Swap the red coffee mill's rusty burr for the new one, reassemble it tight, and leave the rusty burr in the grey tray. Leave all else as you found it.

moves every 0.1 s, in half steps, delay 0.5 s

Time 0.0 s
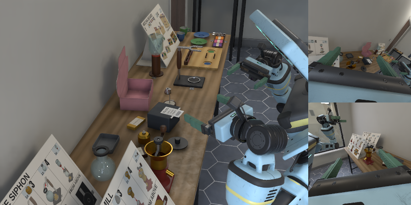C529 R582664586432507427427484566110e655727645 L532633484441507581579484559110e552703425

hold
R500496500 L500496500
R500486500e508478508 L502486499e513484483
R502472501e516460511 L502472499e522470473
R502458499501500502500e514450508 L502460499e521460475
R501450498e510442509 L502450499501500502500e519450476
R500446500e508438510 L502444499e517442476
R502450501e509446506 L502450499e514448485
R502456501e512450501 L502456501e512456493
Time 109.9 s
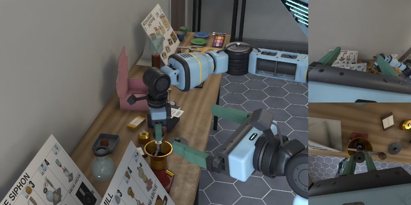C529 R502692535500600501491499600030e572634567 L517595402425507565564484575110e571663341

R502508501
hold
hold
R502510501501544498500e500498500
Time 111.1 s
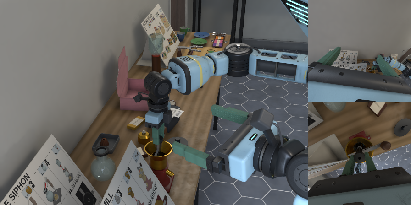C529 R502696535500600500558500581030e572635567 L517595402425507565564484575110e571663341

R503510503502606499500e500504500
R503510503502604499500e500504500
R503510503502604499500e500502500
R504510501502606499500e502502501
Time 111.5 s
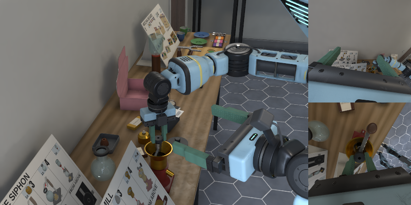C529 R502696535500600500599500516030e572635567 L517595402425507565564484575110e571663341

R504510501502606499500e502504501
R506510502502604499500e502504501
R506510502502604499500e502502501
R506510502501606498500e501502498
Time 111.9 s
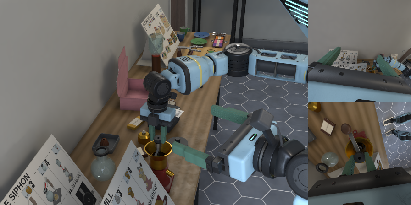C529 R502696535500600500580500441030e572635567 L517595402425507565564484575110e571663341

R506510502501606498500e501504498
R506510502502604499500e500504500
R504510501501604498500e500504500
R504510499501604498500e500504500
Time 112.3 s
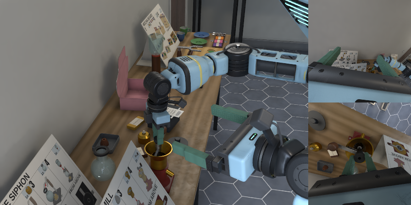C529 R502696535500600500514500401030e572635568 L517595402425507565564484575110e571663341

R504510499502606499500e500504500
R504510499501606498500e500504500
R504510499501604498500e500504500
R504510499501604498500e500502500
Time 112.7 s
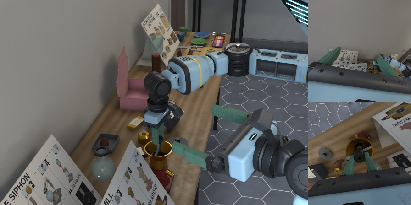C529 R502696535499600500439500421030e572635567 L517595402425507565564484575110e571663341

R504510499501604498500
R504510499501606498500
R504510499501598498500
R502510499501560498500
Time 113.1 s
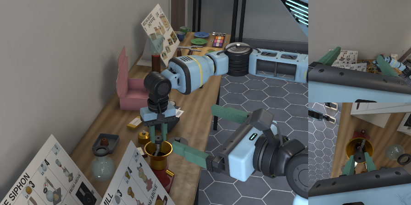C529 R502696535500600500401500488030e572634567 L517595402425507565564484575110e571663341

R502510499501522498500
hold
hold
R502510501501454498513e501498498
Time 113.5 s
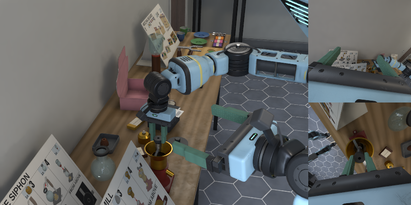C529 R502696535500600500416500554030e572635568 L517595402425507565564484575110e571663341

R502510501501406498500e499498498
R502508501501390498500e500502500
R500500500498392499500
R500498500498392499500
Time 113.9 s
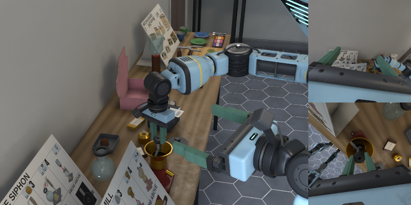C529 R502696535500600500427500568030e572635568 L517595402425507565564484575110e571663341

R500500500498390499500e501498498
R498502499498390499500
R498500499500390500500
R500504500500390500500
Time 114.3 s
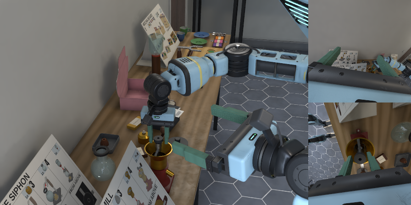C529 R502697535500600501400500498043e572635568 L517595402425507565564484575110e571663341

R500500500498392499500e500498500
R500502500499392498500
R500500500500390500500
R500502500500390500500e500500500
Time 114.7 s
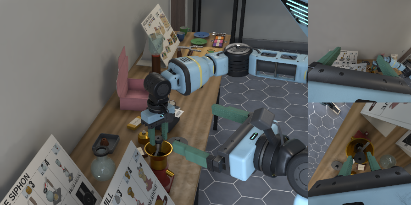C529 R502697535500600501435501424043e572636567 L517595402425507565564484575110e571663341

R499500502498390499500
R500500500498392499500
R500502500500392500500e498498499
R500502500500390500500
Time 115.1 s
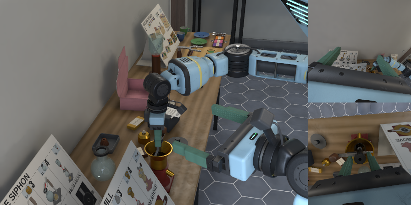C529 R502697535500600500502500400043e572636567 L517595402425507565564484575110e571663341

R500500500500390500500
R500500500498390499500
R500500500499392498500e499496498
R500502500500392500500
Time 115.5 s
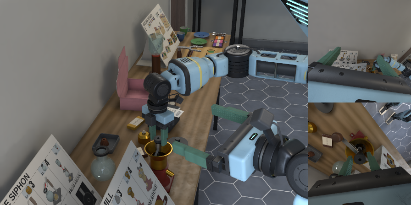C529 R502697535500600500575500434043e572636567 L517595402425507565564484575110e571663341

R498500499500390500500
R500500500498390499500
R500500500498406499460e501496498
R500502500500484500460
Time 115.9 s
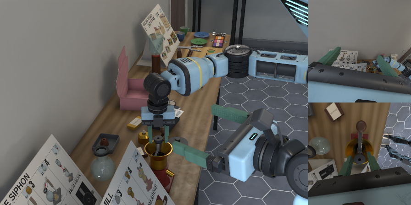C529 R502697535501600500597499522043e572636567 L517595402425507565564484575110e571663341

R498500499502566501464
R499502502502602501500
R499502502502608501500e499496502
R499502502502608501500
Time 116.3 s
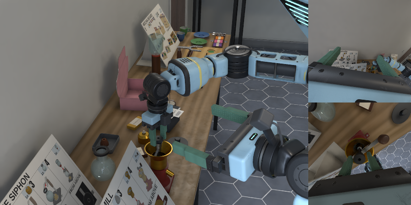C529 R502697535501600500553499585036e572636567 L517595402425507565564484575110e571663341

R499502502502608501500
R499502502502608499500
R499502502502608499500e499496496
R499502502502610499500
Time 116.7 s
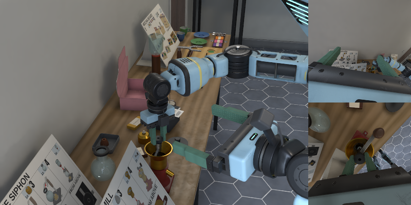C529 R502697535500600500593500537030e572636567 L517595402425507565564484575110e571663341

R499502502502610499500
R499502502502608499500e499498498
R499502502502608501500
R498502501502608501500
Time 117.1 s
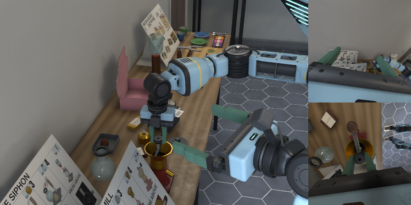C529 R502697535500600500590500457030e572636567 L518595402425507565564484575110e571663341

R498502501502608499500e499496498
R498502501502608501500
R499502502504608501500
R499502502504610499500
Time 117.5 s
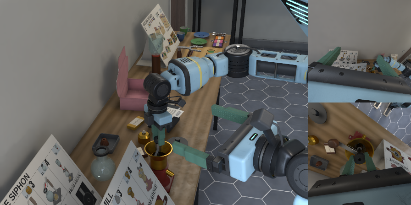C529 R502697535500600500529500404030e572636567 L517595402425507565564484575110e571663341

R499502502502610499500e499496496
R499502504502608499500
R499502504502608499500
R499502504504608499500e499496498
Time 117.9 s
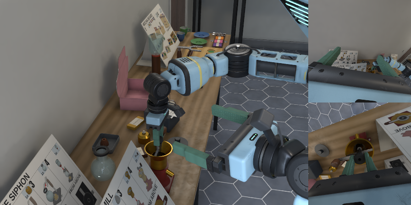C529 R502697535500600500449500414030e572636568 L517595402425507565564484575110e571663341

R499502502504608499500
R499502502502610499500
R499502502502602499500e499498496
R499502502502562499500
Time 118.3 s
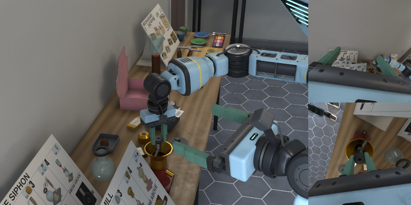C529 R502697535500600499402500479030e572636567 L517595401425507565564484575110e571663341

hold
R499502502500504500500
hold
hold
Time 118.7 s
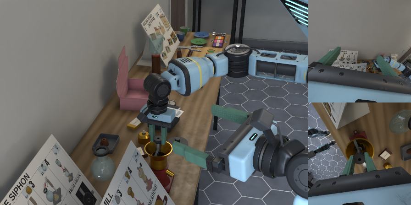C529 R502697535500600500418500557030e572635567 L517595402425507565564484575110e571663341

R499502502501452498513
R499502502501406498500
R500500500498390499500e500498500
R500498500498390499500
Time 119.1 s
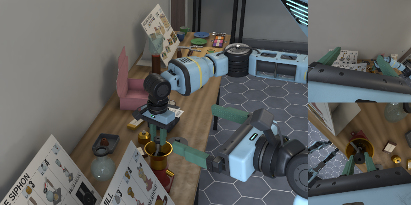C529 R502697535500600500424500565030e572635567 L517595402425507565564484575110e571663341

R500498500498390499500
R501502498498390499500e500500500
R500500500498390499500
R500500500500390500500
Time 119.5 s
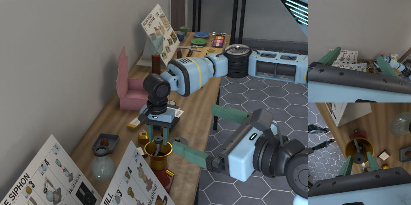C529 R502697535501600501401501514043e572636567 L517595402425507565564484575110e571663341

R500502500500392500500
R500500500498392499500e500496500
R500500500498390499500
R500500500500390500500
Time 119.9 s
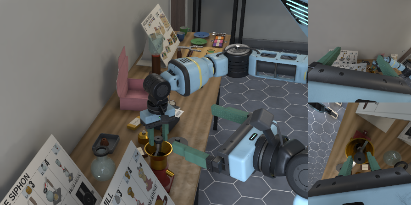C529 R502697535500600500424501436043e572635567 L517595402425507565564484575110e571663341

R500502500500392500500
R500500500498392499500e499496498
R500500500499390498500
R500498500500390500500
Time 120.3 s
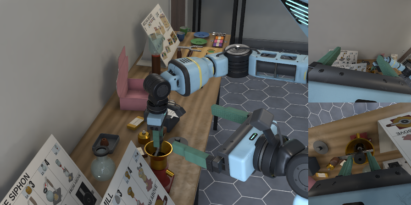C529 R502697535500600500497500400043e572636567 L517595402425507565564484575110e571663341

R501502498500390500500
R500500500498390499500e499498502
R500500500498390499500
R499500502500392500500
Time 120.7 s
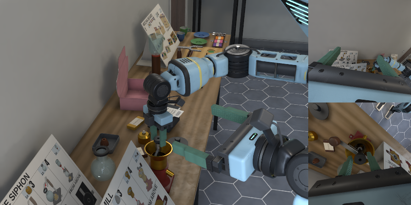C529 R502697535500600500572500430043e572636567 L517595402425507565564484575110e571663341

R500498500500392500500e500498500
R501500498498390499500
R500500500498390499500
R499502502500406500460e500498500
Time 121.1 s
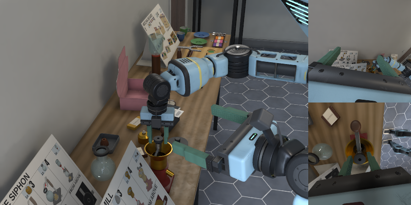C529 R502697535501600500600499507043e572636567 L517595402425507565564484575110e571663341

R500500500500484500460
R501498498500566500466
R502498501502604501500
R502500501502610501500e500494500
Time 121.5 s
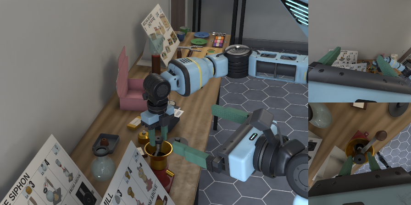C529 R502697535500600500562499579043e572637567 L517595402425507565564484575110e571663341

R500500500502610501500
R500500500502610501500
R500500500502608501500
R500500500500608500500e499496498
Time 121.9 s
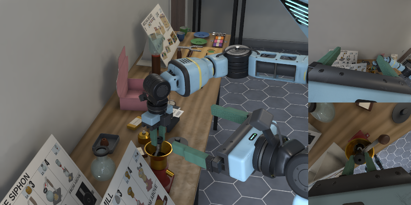C529 R502697535500600501581500559031e572637567 L517595402425507565564484575110e571663341

R500500500500610500500
R498500499502610501500
R498500499502610501500e498498499
R498500501502610501500
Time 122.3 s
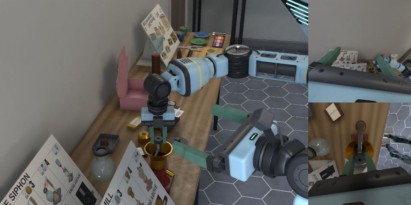C529 R502697535500600501599500490031e572636567 L517595402425507565564484575110e571663341

R498500501502610501500
R498500501502610501500e498496499
R498500501502608501500
R497500503504608501500
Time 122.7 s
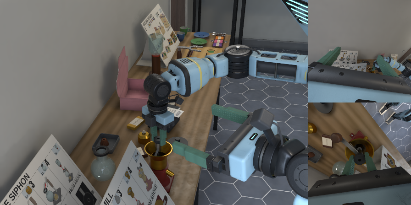C529 R502698535500600500550500414030e572636567 L517595402425507565564484575110e571663341

R497500503504610501500e499496498
R497500503504610501500
R497500503504610501500
R497500503502610499500e499496498
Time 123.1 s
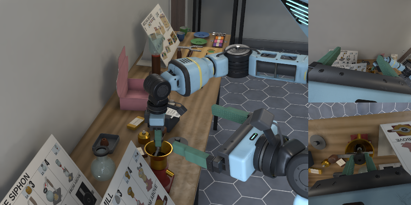C529 R502698535501600500470500405030e572636567 L517595402425507565564484575110e571663341

R499500504502610499500
R499500504502610499500
R499500504502610499500
R499500504502602499500e499494496
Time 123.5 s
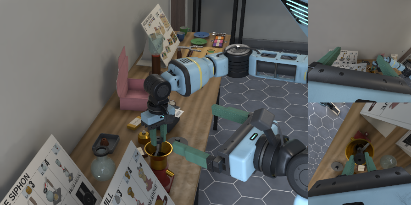C529 R502698535500600500414500449030e572636567 L517595402425507565564484575110e571663341

R501500504502564499500
hold
hold
hold
